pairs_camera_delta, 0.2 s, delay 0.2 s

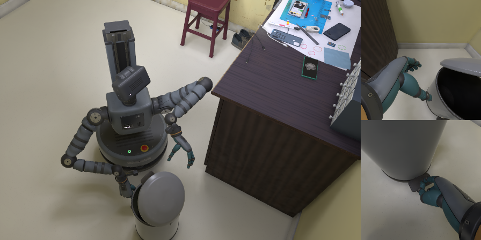R -264 426 1783, 35 28 89, 0 96 -30, 0, tips 33 78 95, 27 107 122, 5 40 64, -10 37 59, -22 37 54. L -6 211 1501, -28 92 27, -94 -32 10, 88, tips 15 5 125, 21 -98 126, 4 -98 125, -13 -99 122, -28 -98 106. Camera 1774, 5 -59 -80

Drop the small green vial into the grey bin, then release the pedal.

R: position x=-13 y=-31 z=-26 thumb thumb_x=+1 thumb_y=+0 thumb_z=+0 index index_x=+1 index_y=+2 index_z=-1 middle middle_x=+0 middle_y=+0 middle_z=+0 ring ring_x=+0 ring_y=+0 ring_z=+0 little little_x=+0 little_y=+0 little_z=+0 | L: position x=+0 y=+0 z=+0 grip=-1 thumb thumb_x=+0 thumb_y=+0 thumb_z=+0 index index_x=+0 index_y=+0 index_z=+0 middle middle_x=+0 middle_y=+0 middle_z=+0 ring ring_x=+0 ring_y=+0 ring_z=+0 little little_x=+0 little_y=-2 little_z=+0
